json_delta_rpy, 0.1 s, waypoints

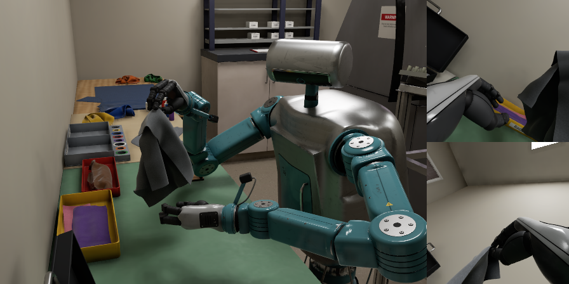R 557 38 356, 65 69 -31, 22 22 95, 0, tips 16 43 123, 20 56 125, 4 53 124. L 542 140 143, 37 -91 -19, -93 -37 -6, 24, tips 15 -28 124, 21 -66 125, 4 -66 125. Base. Camera 701 1020 589, -27 -91 -31, -96 28 0

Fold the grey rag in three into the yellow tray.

{"right": {"position": {"x": 3.5, "y": -1.5, "z": 1.2}, "rotation": {"roll": 0.0, "pitch": -0.1, "yaw": -2.2}, "thumb": {"thumb_x": 1.0, "thumb_y": 14.0, "thumb_z": -6.0}, "index": {"index_x": -0.2, "index_y": -11.4, "index_z": -4.1}, "middle": {"middle_x": 0.4, "middle_y": -2.1, "middle_z": -1.4}}, "left": {"position": {"x": 0.9, "y": -7.5, "z": -2.3}, "rotation": {"roll": -1.5, "pitch": 2.4, "yaw": 2.7}, "thumb": {"thumb_x": 0.1, "thumb_y": 0.2, "thumb_z": 0.0}, "index": {"index_x": 0.2, "index_y": 0.3, "index_z": 0.2}}, "base": {"forward": 0.0, "left": 0.2, "turn_left": 0.0}}
